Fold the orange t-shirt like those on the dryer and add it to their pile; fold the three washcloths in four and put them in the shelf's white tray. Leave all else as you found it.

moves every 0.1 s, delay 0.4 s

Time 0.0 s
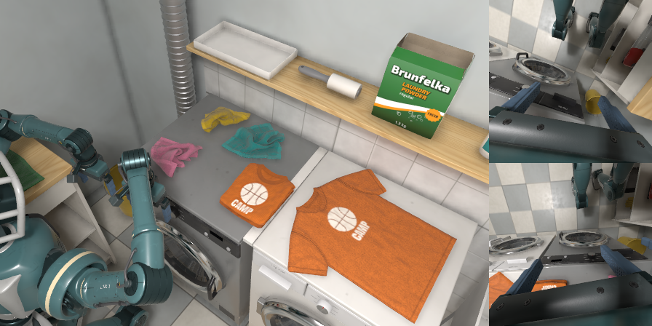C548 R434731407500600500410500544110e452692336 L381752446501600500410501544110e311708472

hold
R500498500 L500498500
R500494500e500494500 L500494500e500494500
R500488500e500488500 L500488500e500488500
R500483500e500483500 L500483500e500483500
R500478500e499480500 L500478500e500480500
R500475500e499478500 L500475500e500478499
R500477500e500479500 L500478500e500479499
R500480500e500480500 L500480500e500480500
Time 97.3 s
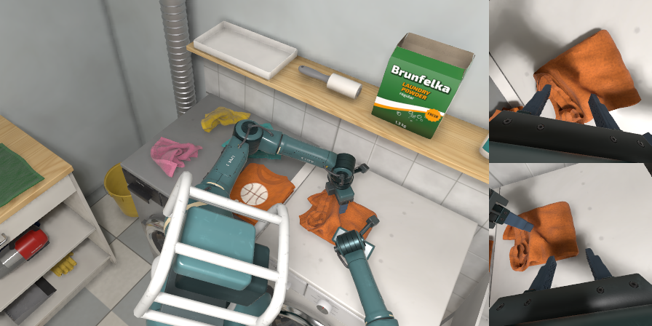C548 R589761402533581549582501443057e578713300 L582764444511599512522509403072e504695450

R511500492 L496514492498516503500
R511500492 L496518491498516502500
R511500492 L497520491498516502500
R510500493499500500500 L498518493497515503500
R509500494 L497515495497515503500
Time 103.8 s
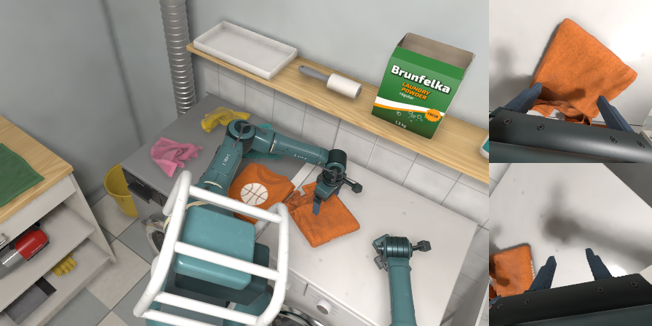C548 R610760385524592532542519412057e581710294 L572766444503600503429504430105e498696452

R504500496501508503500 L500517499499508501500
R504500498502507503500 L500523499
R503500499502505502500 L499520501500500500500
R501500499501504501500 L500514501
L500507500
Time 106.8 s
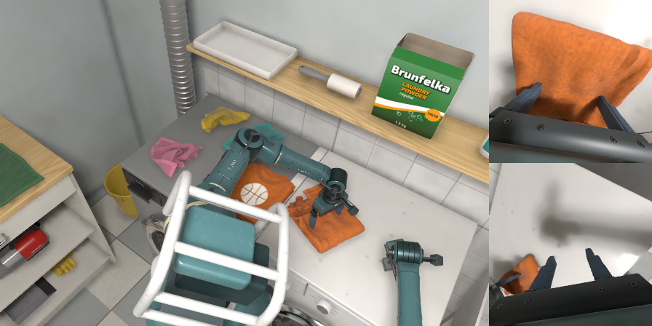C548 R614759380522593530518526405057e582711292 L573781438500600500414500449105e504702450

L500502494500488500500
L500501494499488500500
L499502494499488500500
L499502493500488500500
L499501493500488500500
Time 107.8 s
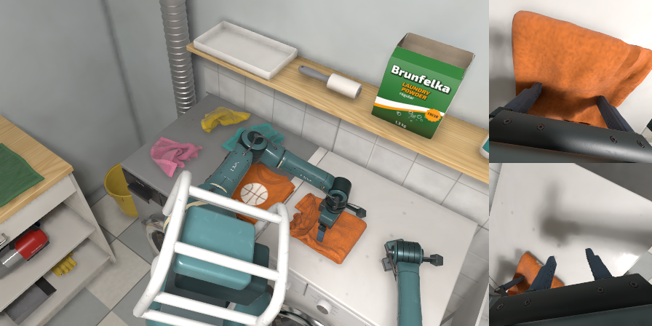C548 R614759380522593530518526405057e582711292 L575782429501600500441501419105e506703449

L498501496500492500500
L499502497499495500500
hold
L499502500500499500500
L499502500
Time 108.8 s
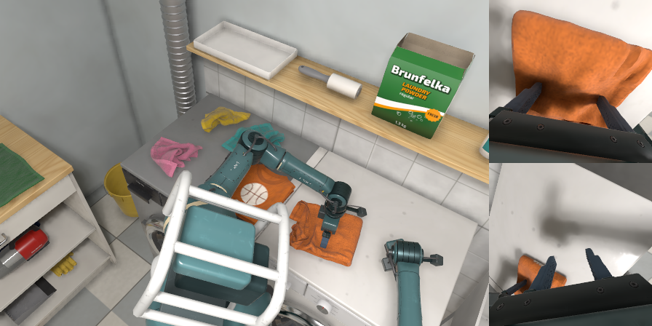C548 R614759380522593530518526405057e582711292 L574782424501600500464501407105e507704448

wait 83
L499502500500498500500
L499502499500496500500
L498502498500492501500
L497502496500489501500
L496502496500487500500
L495502496499486500500
L495502496499486500500
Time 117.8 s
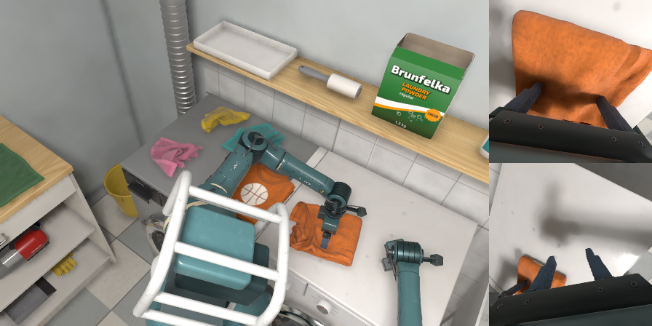C548 R614759380522593530518526405057e582711292 L574782424501600501467501406105e507704448

L496502496500486501500
L496502496500485501500
L496502496500485500500
L495502496500486500500
L496502497499486501500
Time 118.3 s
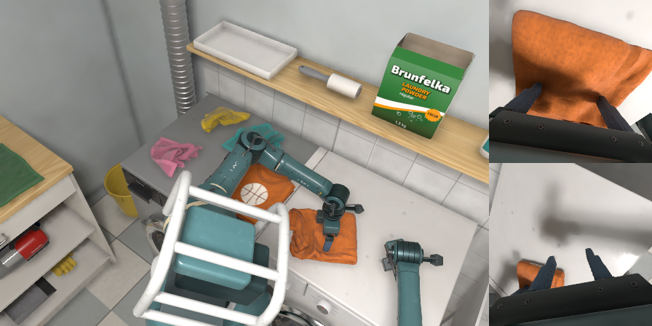C548 R614759380522593530518526405057e582711292 L572782422500600500492500400105e506704449

L496502497499485501500
L496502497500485500500
L496502497500485500500
L496502498500485501500
L496502498500486501500
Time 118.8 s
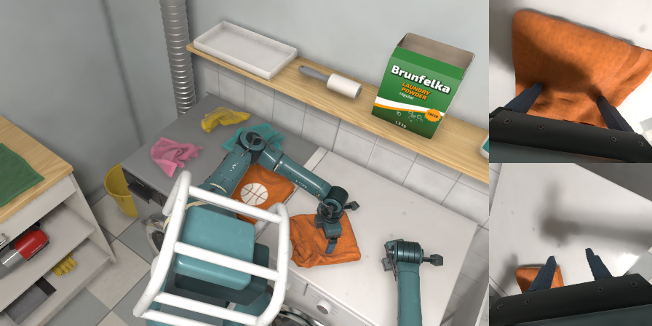C548 R614759380522593530518526405057e582711292 L570782420500600500518500402105e505705449

L497502498500486500500
L497501498500485500500
L497502499500485500500
L497502499500485500500
L497501499500485500500
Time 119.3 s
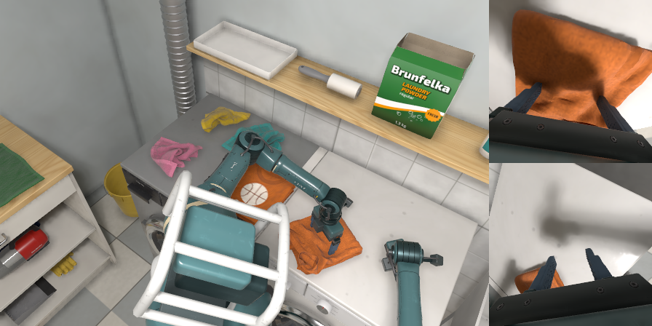C548 R614759380522593530518526405057e582711292 L569782418500600500544500410105e504705449

L497501499500486501500
L497502499499486501500
L497502499500486500500
L497501500500487500500
L498502500500490500500
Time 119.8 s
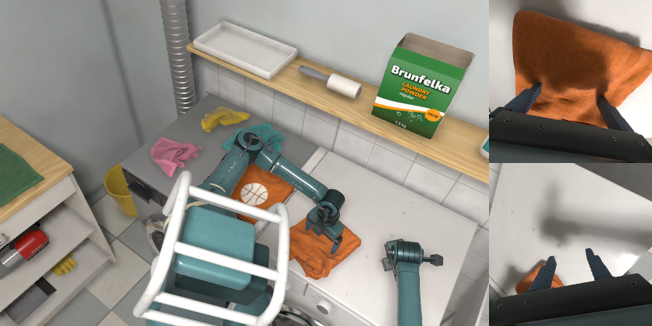C548 R614759380522593530518526405057e582711292 L567782417500600500566500425105e503706450

L498502500500493500500
L499501500500496500500
hold
hold
hold
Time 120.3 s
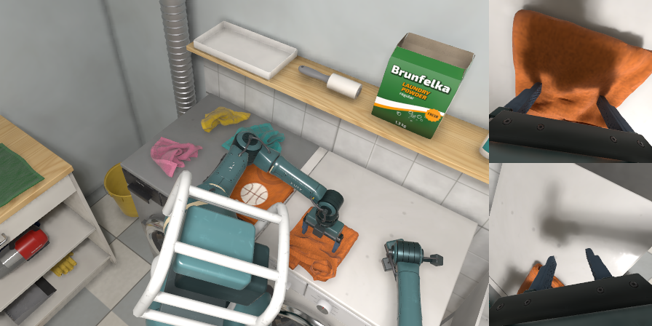C548 R614759380522593530518526405057e582711292 L566782416500600500580500440105e502706450

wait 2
L500496500500500500492
L500491501
L499483501500500500492
L499476501500499500492
L500477502500493500492
L499483503500488501492
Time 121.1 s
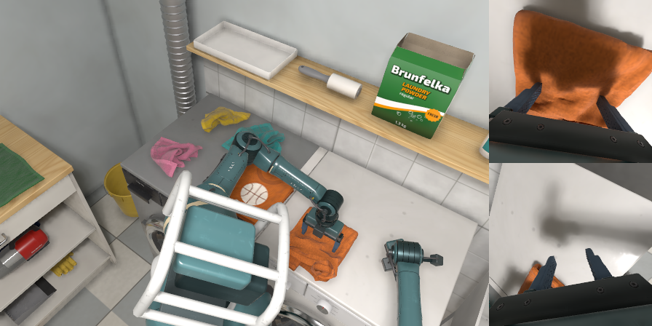C548 R614759380522593530518526405057e582711292 L566781416500600500582500442101e502706450

L499487504500485501492
L497489505500484500492
L496490507500483500493
L495490508500483500500
L494490510500483500500
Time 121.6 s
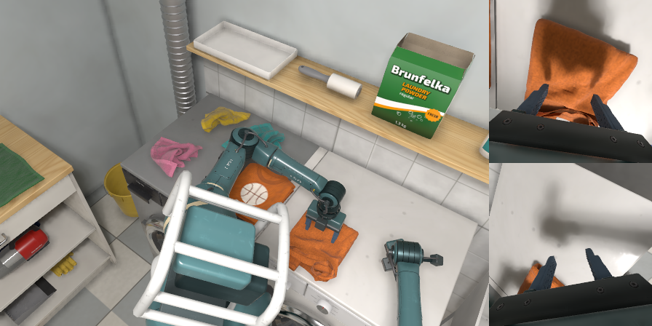C548 R614759380522593530518526405057e582711292 L566771417500600500587500450081e500703451

L494491511500484500500
L493491512500484500500
L492492512500484500500
L492493513500484501500
L493494512500486501500
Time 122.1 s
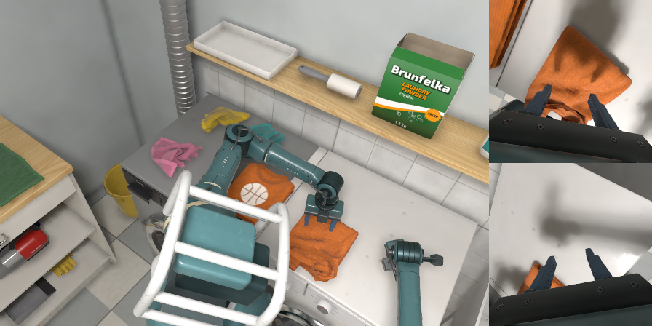C548 R614759380522593530518526405057e582711292 L563765421500600500598500480070e496701452

L495495509500490500500
L496497506500493500500
L498499503
hold
hold
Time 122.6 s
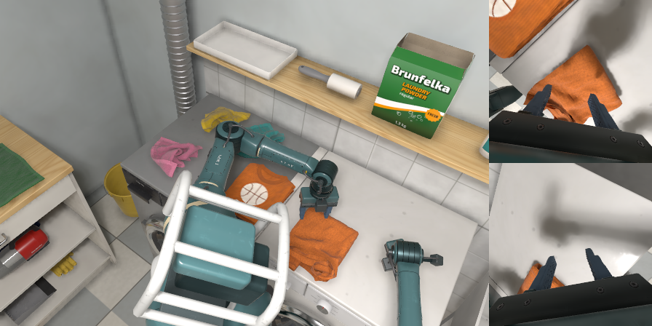C548 R614759380522593530518526405057e582711292 L559761427499600500600501510070e490699454

hold
R501500498 L501500499 B500500501
R501500497 L502500499 B500500503
R502500496500501500500 L503500498500501500500 B500500504
R502500496 L504500497 B500499506
R502500494500502500500 L505500497500502500500 B501499507
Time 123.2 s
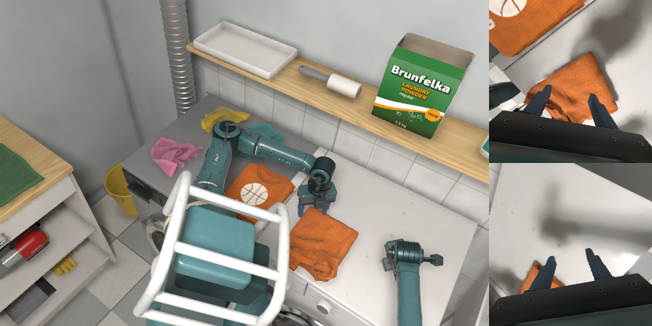C548 R614759380522593530518526405057e582711292 L558760429499600500599501516070e488699454

R503500492500502500500 L506500496 B501499508
R504501491500502500500 L507500496500502500500 B500499510
R504501491500502500500 L508500495500502500500e508497499 B500499511
R504500490500502500500 L508499494500503500500 B501499512
R505499488500503500500 L509500494500503500500 B501499513
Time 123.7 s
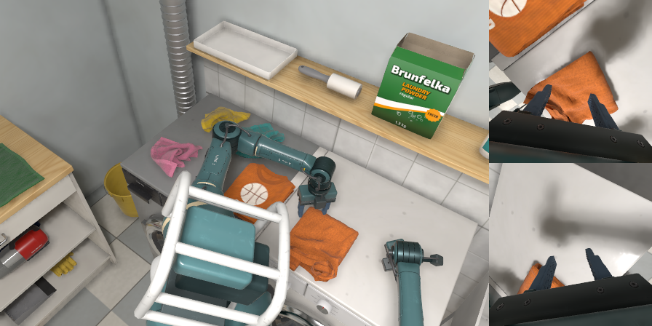C548 R614759380522593530518526405057e583711291 L558760429499600500599501516070e488699454

R505500488500503500500 L511501493500503500500 B501498515
R505500486500503500500 L511500492500503500500 B501498516
R506500485500503500500 L511499492500503500500 B500498517
R507500484500504500500 L512500492500504500500 B500499518
R506500484500504500500 L513500491500504499500 B501499519
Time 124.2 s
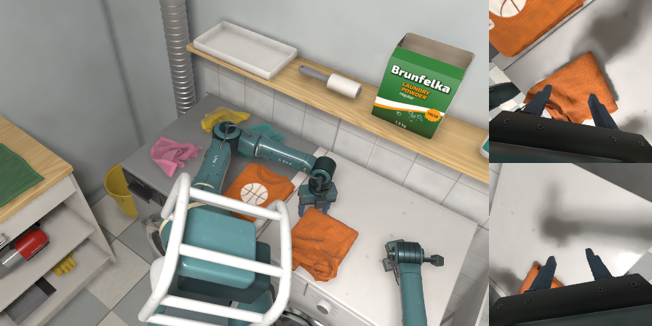C548 R615759380522593530518526405057e586711290 L558760429499600499599501516070e488699453

R506500483499504500500 L514500491500504499500 B501498520
R507501482499504500500 L514500490500504500500 B501498521
R507500482500504500500 L514500489500504500500 B501498521
R507500481500505500500 L515500490500504500500 B501498522
R508500481500505500500 L516500490500505500500 B501497523
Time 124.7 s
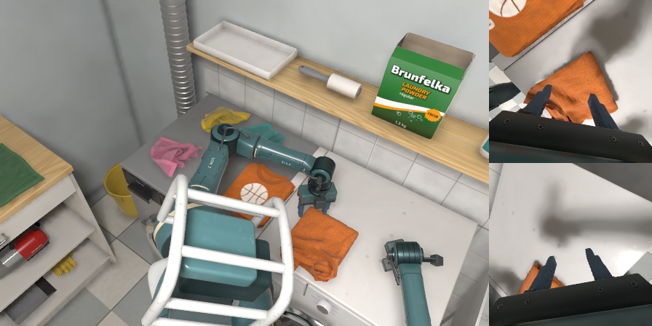C548 R614759380522593530519526405057e591712289 L558760429500600499599500516070e487699451

R508500480500505500500 L516500489500505500500 B501497523
R508500479500504500500 L516500488500505500500 B502498524
R508500480500504500500 L516500488500504500500 B502498524
R508500480500505500500 L516500489500504500500 B501498524
R508500479500505501500 L517500488500505500500 B501498524
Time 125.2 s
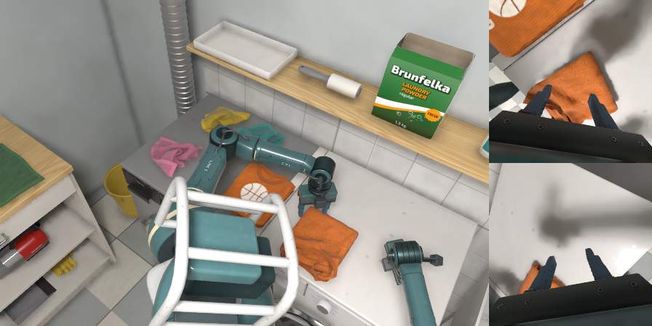C548 R614759380523593530518526405057e596712289 L558760429499600499599501515070e486700448

R508500478500505501500 L517500488501505499500 B501498525
R509501479500505500500 L517500489500505499500 B501497525
R508501479500505500500 L516500489500505500500 B501497524
R508500479500505500500 L516500488500505500500 B501498524
R508500479500505500500 L516500488500505500500 B501498524
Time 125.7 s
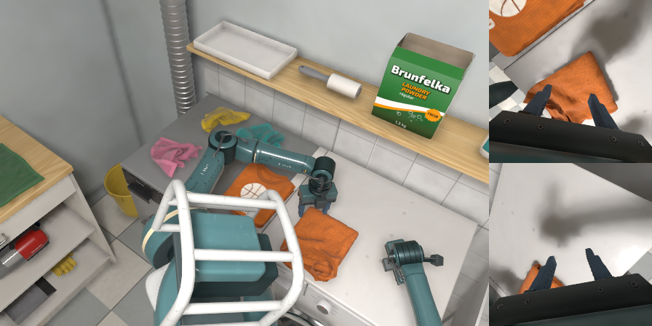C548 R614759380522593530519526405057e602712289 L558760429499600499599501516070e486700445

R508500480500505500500 L516500489500505500500 B501498524
R508500480500505500500 L516500489500505500500 B501498524
R508500480499504500500 L516500489500504500500 B501498523
R508500481499504500500 L515500489500504500500 B501497523
R508500482500505500500 L515500489500504500500 B501497522
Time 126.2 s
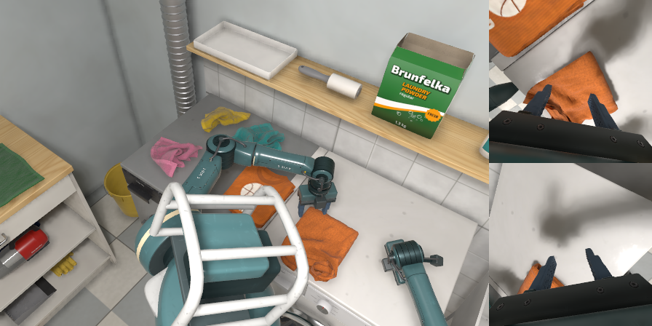C548 R614759380522593530518527405057e607713289 L558760429499600499599501516070e485701441

R507500482500504500500 L515500490500504500500 B501498521
R507500483500504500500e502495484 L514500491500504500500e513496493 B501498520
R506500484500504500500 L512500491500504499500 B501498519
R506500484500504500500 L512500491500504499500 B501498518
R506501484500503500500 L512500491500504500500 B501499518
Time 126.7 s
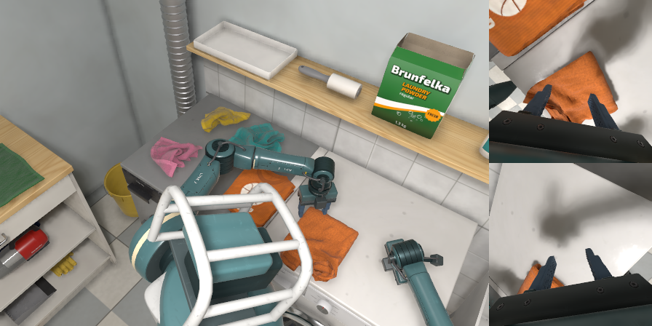C548 R614759380522593530518526405057e612712290 L558760429499600499599501516070e484701436

R506500486500503500500 L512500493500503500500 B501499517
R505500488500503500500 L511500493500503500500 B501498515
R505500488500503500500 L510500493500503500500 B501498514
R505501488500503500500 L509500493500503500500 B501499513
R504500490 L508500495500502500500 B500499512
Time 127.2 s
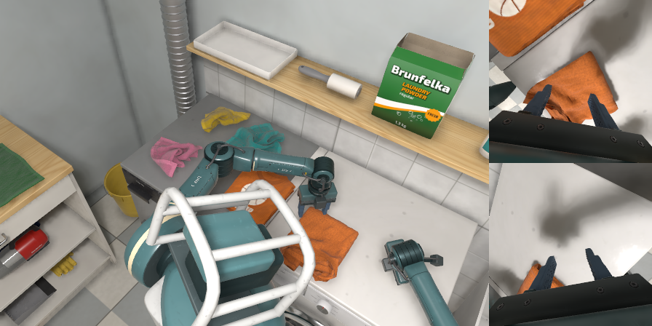C548 R614759380522593530519526405057e615711290 L558760429499600499599501516070e484700433

R503500491500502500500 L507500496500502500500 B500499511
R503500492500502500500 L506500495 B501499510
R503500493500502500500 L505500496500502500500 B501499508
R502500495 L504500498 B500499506
R502500496500501500500 L503500498 B500500505
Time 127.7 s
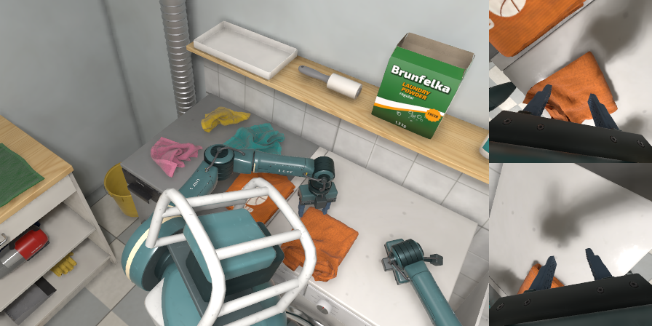C548 R614759380522593530519526405057e618710290 L558760429499600499599501516070e484700430

R501500497 L503499497 B500500504
R501500498 L502500499500501500500
hold
hold
hold
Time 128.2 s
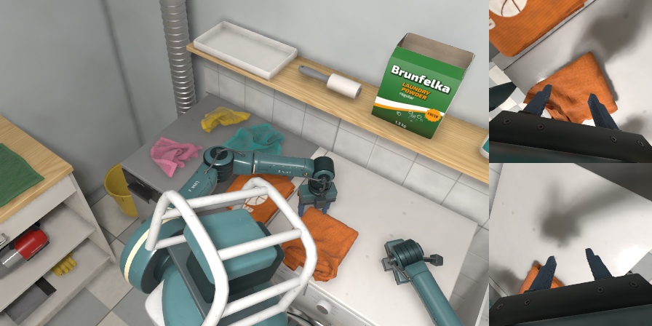C548 R614759380522593530519527405057e619710291 L558760429499600499599501516070e484700428

hold
R495500501500502501524 L501501500500501500492
R488500502500505502500 L503502500
R479500503500508503500 L505504500500502500500
R473500504500511504500 L507505500500504500492
R468500505500514506500 L508506499500504500500
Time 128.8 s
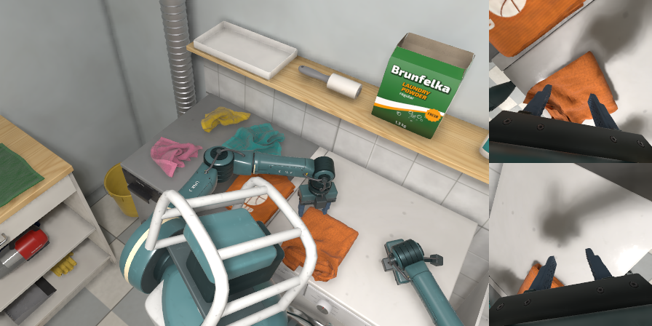C548 R614759380522593530519526405057e619710291 L558760429499600499599501516070e484700428

R465500506500515506500 L509507499501504499492
R464500506500515506500 L508508500501505499500
R466501506500515506500 L508508500500505500500
R466501505500515507500 L508508500500504500500
R466500505500516507500 L508508499500504500500
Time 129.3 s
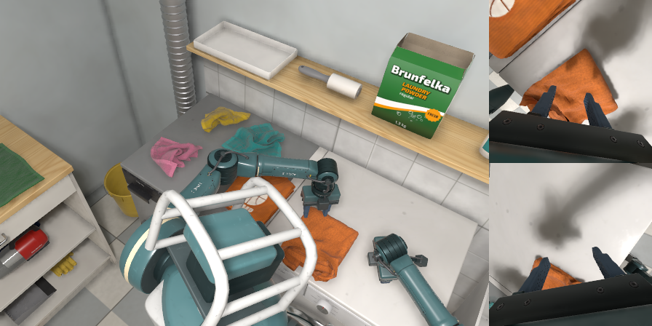C548 R603759382521594527500527404081e618712298 L561762429499600499599501511054e487702427

R467500505500515506500 L508509499500505500500
R468502506500514505500e490505525 L508510500500505499500
R467505506500513505500 L510512500500505499500
R468509506500511504500 L511514500500505500500
R473517505500510503500 L510517499501505500500
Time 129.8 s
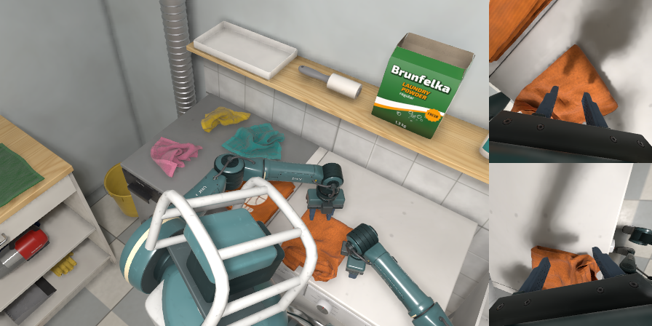C548 R585759385517596522473526407081e615717311 L565766429500600500600500503046e491704424

R480523503500510503500 L507519499501505500500
R489528502 L504518500
R497528501 L501515500
R500523500500500500500 L500510500
R500515500 L500506500500500500497
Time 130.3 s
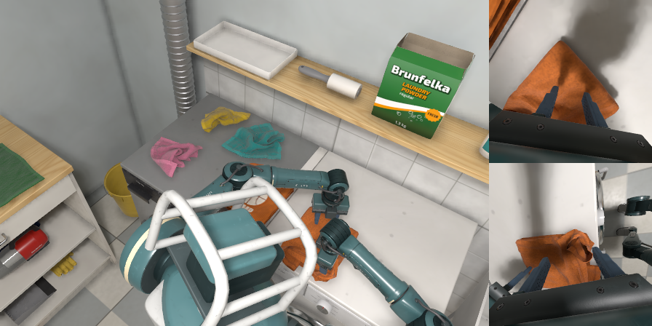C548 R567764388513598518447522418081e608722323 L571774428500600500600500493046e497707419

R500507500 L500503500500500500508
hold
hold
hold
hold
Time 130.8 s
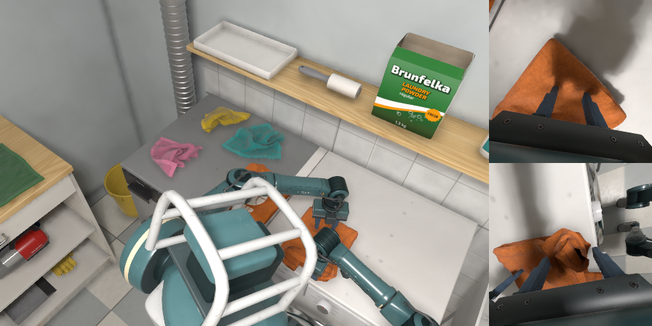C548 R564776389513598517442521421081e605729323 L572780428500600500599500490046e499711417

hold
hold
L500501500
hold
L500502500
hold
hold
L500501500
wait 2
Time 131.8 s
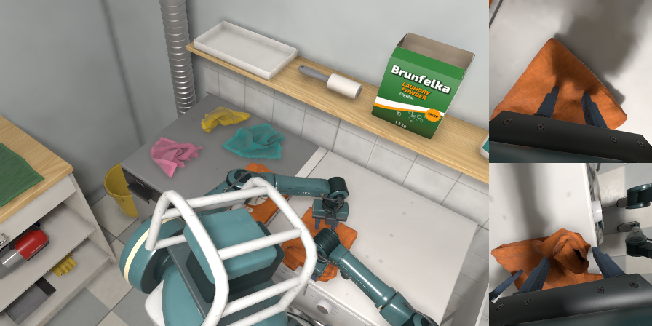C548 R564777389512598517443521421081e605729322 L571781428500600500600500490044e499711417

R500500500500500500495
L500501500
R500500500500500500495
hold
R500501500500500500495
hold
R500500500500500500495
hold
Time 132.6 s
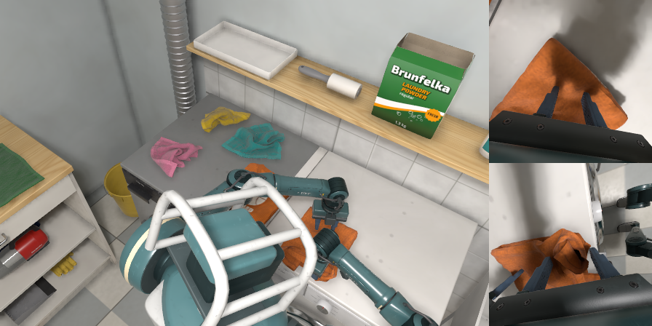C548 R564777389512598517443521421071e605729322 L572781428500600500599500490044e499711416

R500500500500500500495
hold
R500500500500500500495
hold
R500500500500500500495
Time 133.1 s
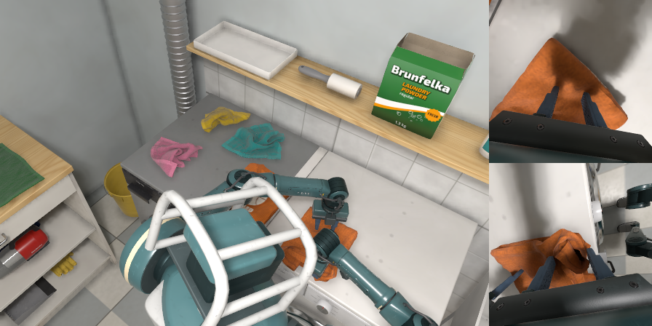C548 R564777388512598517443521421061e605729322 L572781428500600500599500490044e499711416

hold
R500500500500500500495
hold
R500500501500500500495
hold
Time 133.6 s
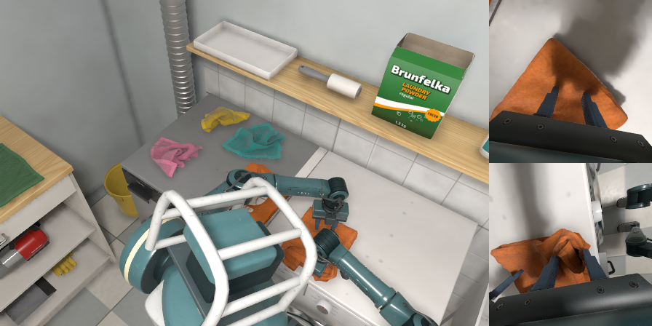C548 R564777388512598517443521421046e605729322 L572781428500600500599500490044e499711416

R500500500500500500495
hold
R500500500500500500495
hold
R500500500500500500495
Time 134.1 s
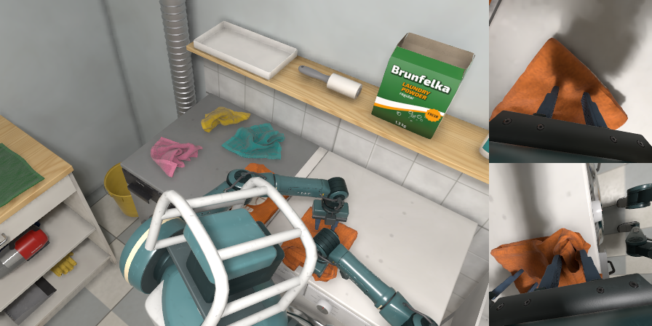C548 R564777389512598517443521421036e605729323 L572781428500600500599500490044e499711416

hold
R501500500500500500495
hold
R500500500500500500495
hold
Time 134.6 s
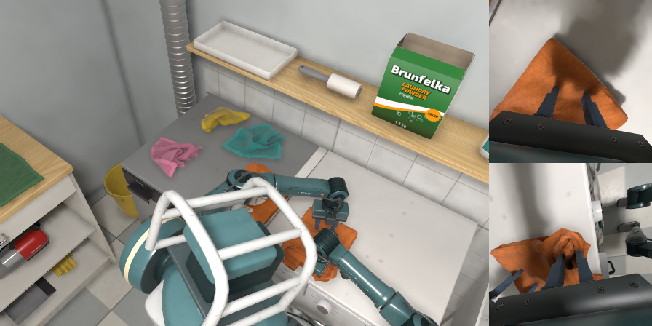C548 R563777389512598517443521421021e605729323 L572781428500600500599500490044e499711416

R500500500500500500497
hold
R500500500500500500497
hold
hold
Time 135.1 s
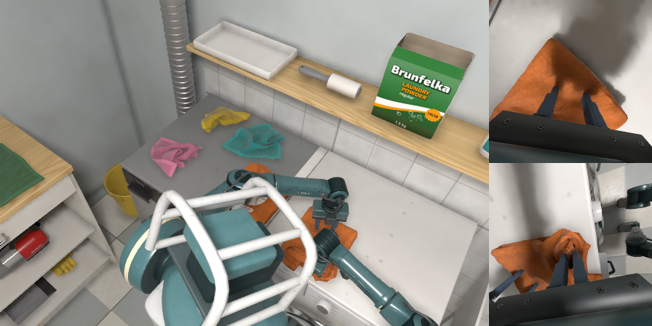C548 R564777389513598517443521421011e605729322 L572781428500600500599500490044e499711416

hold
hold
R500501500500500500504 L500501500
hold
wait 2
L500502500
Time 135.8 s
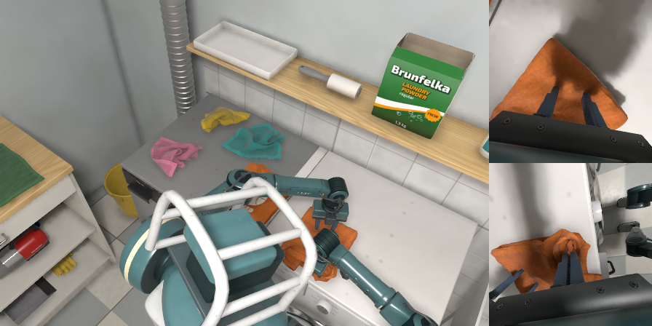C548 R564777389513598517443521421003e605729322 L572781428500600500599500490044e499711416

hold
hold
R500501500
hold
hold
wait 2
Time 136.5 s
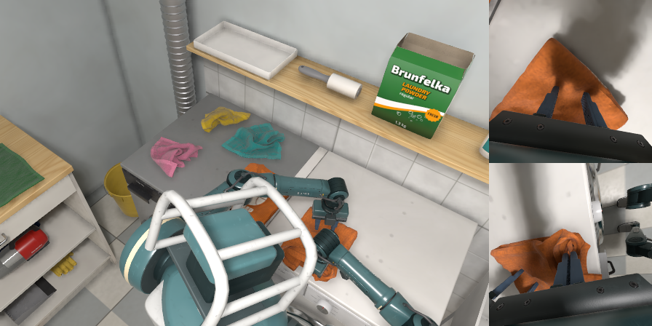C548 R564777388513598517443521421003e605729322 L571782428500600500599500490044e499712416

R500500500501500500500
R499500498502499499500
R497500496504497497500
R496500495507496495500
R496500494508496495500
R497500494508496495500
R496501493508496495500
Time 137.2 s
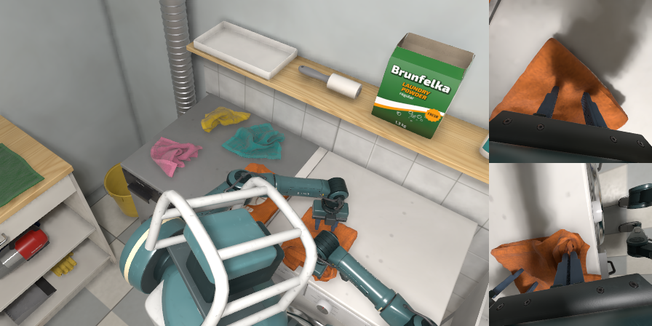C548 R563777388513597519443523421003e606729322 L572782428500600500599500490044e499712416

R495501493507496495500
R496502493506496496500
R496503493506496497500
R496505493506496497500
R497505493505496497500e499508489
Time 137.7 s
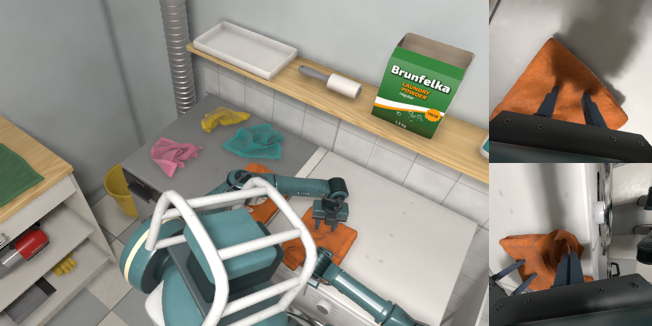C548 R561777384520591535453541422003e607731317 L572782428500600500599500490044e499712416

R498503495503497498500
R498502497502498499500
hold
hold
hold
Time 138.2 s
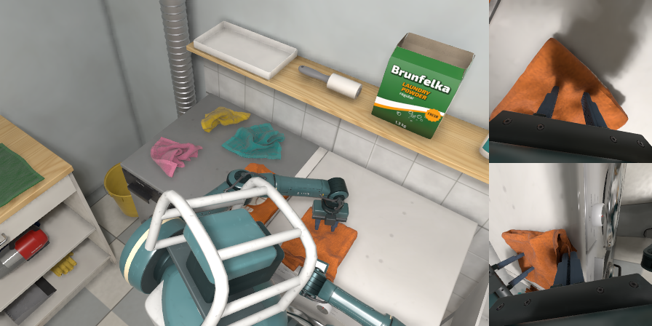C548 R559779380523586546461551423003e607733312 L572782428500600500599500490044e499712416

hold
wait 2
R500500500500500500513
R500499499
R499499498
hold
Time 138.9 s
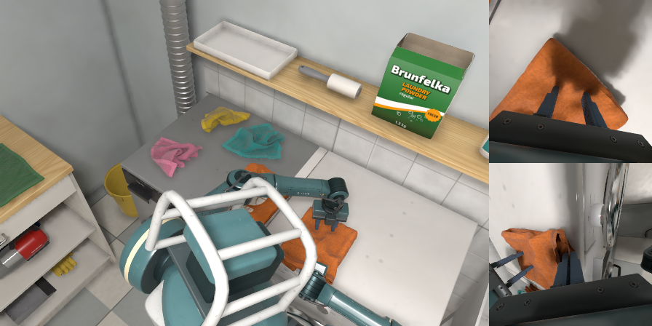C548 R558779380523585547463552423003e607734311 L572782428500600500599500490044e499712416

R499500499
R499499499
hold
hold
hold
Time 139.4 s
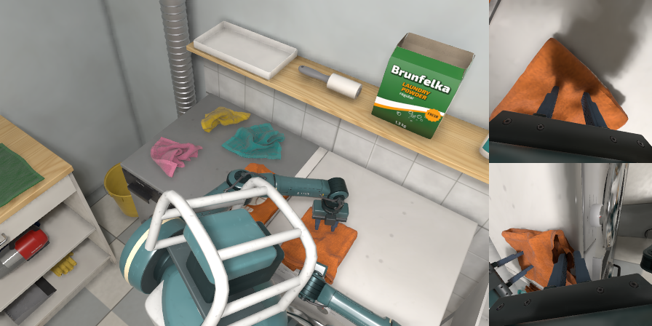C548 R558779379523585547463552423016e607734311 L572782428500600500599500490044e499712416

R499500498 L500502499
R498500495499499500500 L499502498
R496500491497497500500 L497502496
R494499488495496501500 L496501495
R494498487493494500500 L495501494
R495496487492492500500 L494502493
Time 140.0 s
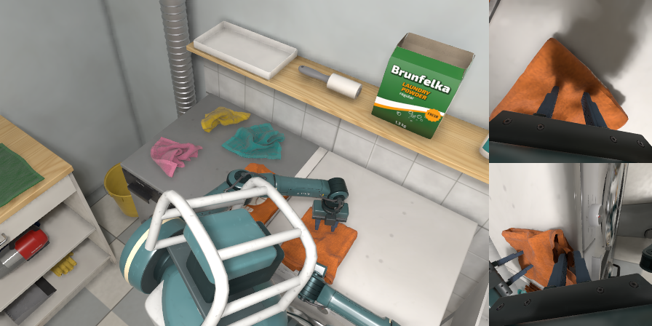C548 R557778379522585547463552423016e607734311 L572782428500600500599500490044e499712416

R496492489492490499500 L494502493
R498489491492489498500 L495502493
R499488492493490498500 L496502495
R501488494494492499500 L496502495
R501491496496494499500 L497501496
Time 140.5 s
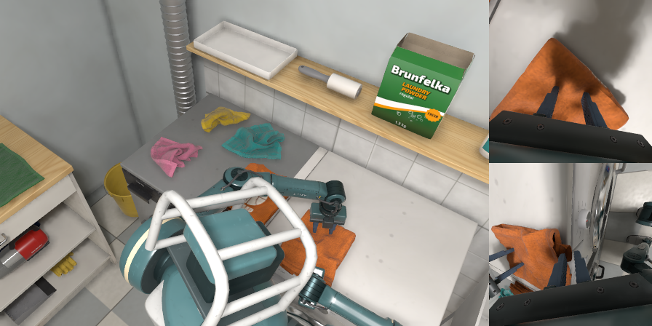C548 R555777372517590539472543414016e608733310 L569782425500600501599500490044e497712419

R501493499497496499500 L498501497
hold
R500499500
hold
hold
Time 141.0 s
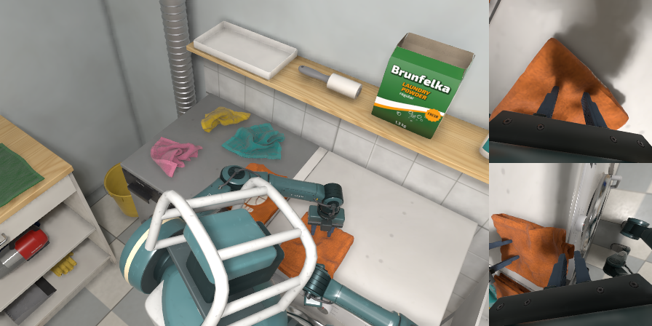C548 R555771369515594532487534407016e610728312 L568782423500600501600500490044e494712420

L499502500
hold
R501500500500499500527 L499501499500501500497
R503498500499497500500 L499499499
R506494499498494500500 L499497500
R510490498497490500500 L500493500499500500500
R513487498495486499500 L500489500499501500500
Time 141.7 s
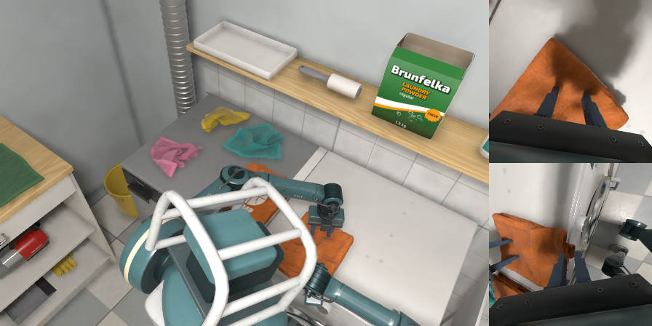C548 R555771369514594531488533406016e610727313 L568782423500600501599500490044e494712420

R516485500494484499500 L499487500
R518485501494483499500e509476490 L499487501500502500500
R518488502494483498500e508479492 L499487501
R516490504494482498500 L499487501500502500500
R514493506495481499500 L498490501499507499500
